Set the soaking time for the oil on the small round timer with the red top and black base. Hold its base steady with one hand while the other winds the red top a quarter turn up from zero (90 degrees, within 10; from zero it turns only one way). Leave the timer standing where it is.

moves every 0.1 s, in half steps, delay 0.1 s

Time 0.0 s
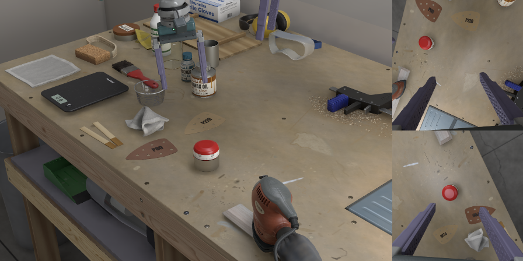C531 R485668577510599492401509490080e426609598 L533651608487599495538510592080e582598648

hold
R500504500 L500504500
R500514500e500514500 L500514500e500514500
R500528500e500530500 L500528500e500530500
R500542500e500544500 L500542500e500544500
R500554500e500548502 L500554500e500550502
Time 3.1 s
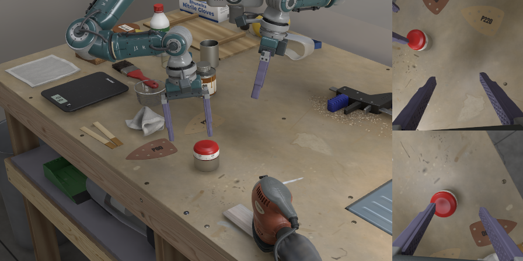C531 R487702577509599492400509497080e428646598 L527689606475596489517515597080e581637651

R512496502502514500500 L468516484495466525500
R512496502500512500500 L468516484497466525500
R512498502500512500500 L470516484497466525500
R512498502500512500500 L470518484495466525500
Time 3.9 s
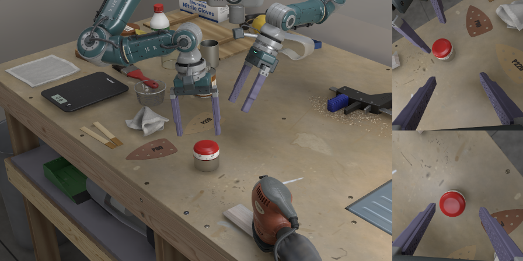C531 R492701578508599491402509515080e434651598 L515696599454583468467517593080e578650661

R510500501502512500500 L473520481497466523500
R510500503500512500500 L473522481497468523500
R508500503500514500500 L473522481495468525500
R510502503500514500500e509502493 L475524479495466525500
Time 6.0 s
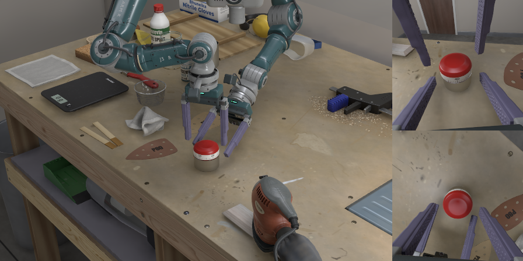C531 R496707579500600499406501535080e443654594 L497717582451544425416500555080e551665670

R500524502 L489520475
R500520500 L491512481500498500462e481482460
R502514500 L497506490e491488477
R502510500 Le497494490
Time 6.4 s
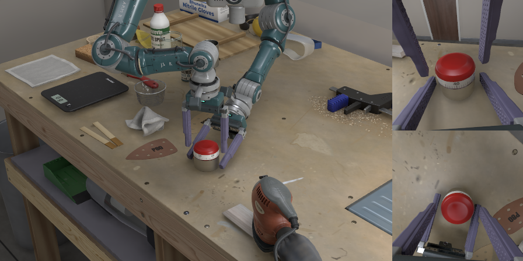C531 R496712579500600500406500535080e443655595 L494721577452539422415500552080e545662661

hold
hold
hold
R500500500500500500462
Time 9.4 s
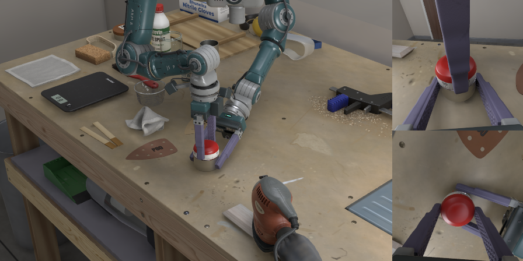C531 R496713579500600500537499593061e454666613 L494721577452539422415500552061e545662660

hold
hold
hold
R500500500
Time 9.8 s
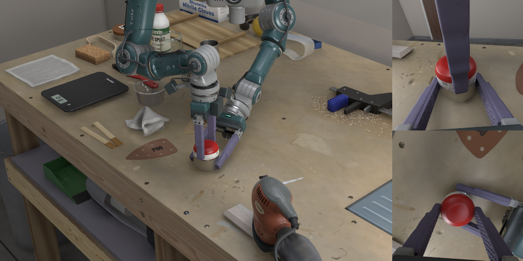C531 R496713579500600500538499593064e454666613 L494721577452539422415500553061e545661660

hold
hold
hold
hold
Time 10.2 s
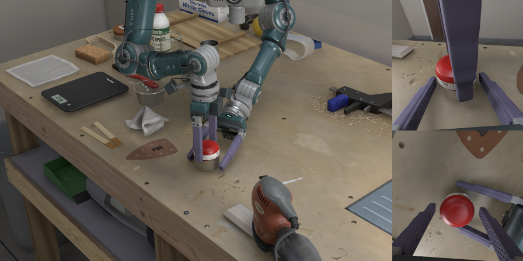C531 R496713579500600500537499593080e454666613 L495721576452539422415500552080e545661659

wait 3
Le505494489
hold
L500502500500500500500e508490483
Le508490483
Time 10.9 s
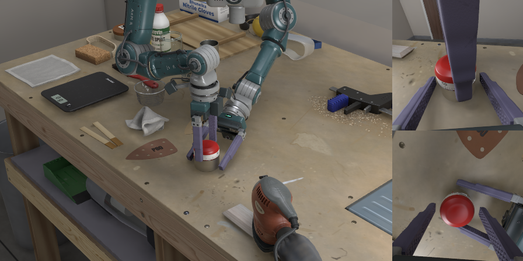C531 R496713579501600500537499593080e454666613 L495721576452539422415500552080e546661658

L500500500e508488481
Le506488483
R500490500 L503498508
R500476500 L508494515
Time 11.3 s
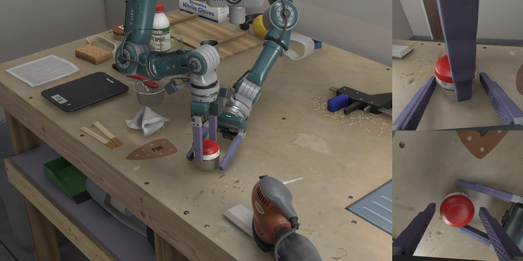C531 R496713579500600500537499593080e454666613 L494721576452539422415500552080e547659655

R498460500e495494480 L517490524504498497500e546510526
R496448499e469478450 L520484526507498495500
R492444497500500498500e449464432 L520476526509500495500e558500527
R488454498500500488500e437462452 L518470528511502492500e565482501
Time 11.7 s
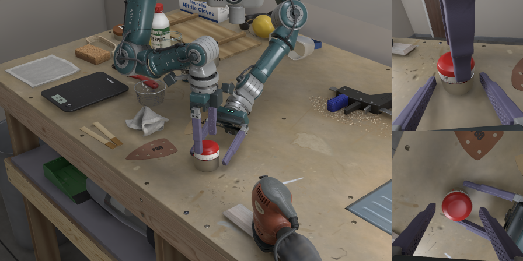C531 R496707579501600500537500593080e452664609 L497720580453542422414500551080e554660659

R488466502501500478500e434468487 L519472536515502490500
R484472502502500469500e425468510 L522476543520502487500
R480474501501500466500e418460523 L526474545524500487500
R474476499503498465500e417460541 L528470545526500486500
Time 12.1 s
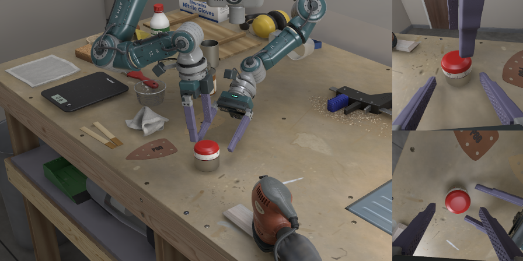C531 R493699579513599500537495593080e439658604 L501714587455552427415500552080e567654656

R466480499503498463500 L528468547526500484500
R466484499502500467500 L526472541522500487500
R466490499501500476500 L519478534517500490500
R475494497498500486500 L511486521511500494500
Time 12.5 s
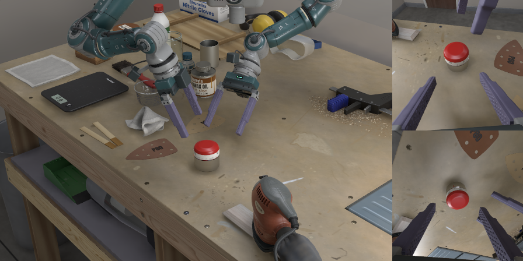C531 R487695579536593502534484593080e425651614 L506708595461567437415500552080e576640649

R488498498499500494500
L500498500
hold
hold
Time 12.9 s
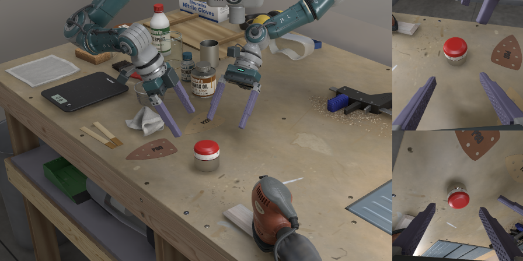C531 R484694578543590502533483593080e423650619 L508706598463571440415499552080e577637647

hold
L500500500
hold
hold
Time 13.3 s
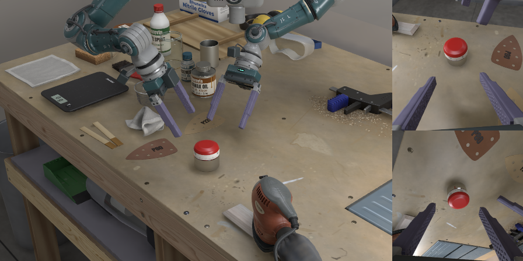C531 R484694578542591502533483593080e423650619 L508706598463571440415499552080e577637647

hold
hold
hold
hold
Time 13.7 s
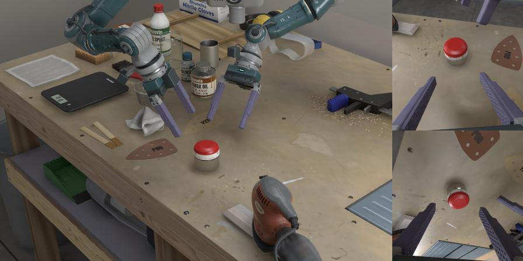C531 R484694578542591502533483593080e423650618 L508706598463571440415499552080e577637647

done
